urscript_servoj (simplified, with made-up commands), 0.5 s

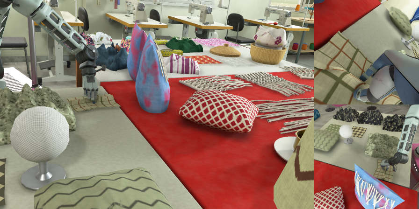R joints 1 31 51 118 -80 58 121, 763 226 12, 0 -1 -100, 93 -36 1, 14, tips 12 12 104, 15 41 105, 5 37 62, -8 34 55, -18 33 50. Camera 1865 -458 542, -66 65 -38, 67 73 9
servoj([0.0174, 0.5458, 0.8863, 2.0561, -1.3889, 1.0072, 2.1042])
rq_move(210)
set_thumb([0.012, 0.012, 0.104])
set_index([0.015, 0.041, 0.105])
set_middle([0.005, 0.037, 0.062])
set_ring([-0.008, 0.034, 0.055])
set_little([-0.018, 0.033, 0.050])

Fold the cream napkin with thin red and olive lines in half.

servoj([0.0150, 0.5501, 0.8836, 2.0580, -1.3937, 1.0074, 2.1095])
rq_move(255)
set_thumb([0.013, 0.022, 0.104])
set_index([0.015, 0.037, 0.103])
set_middle([0.005, 0.037, 0.063])
set_ring([-0.008, 0.034, 0.056])
set_little([-0.018, 0.033, 0.049])
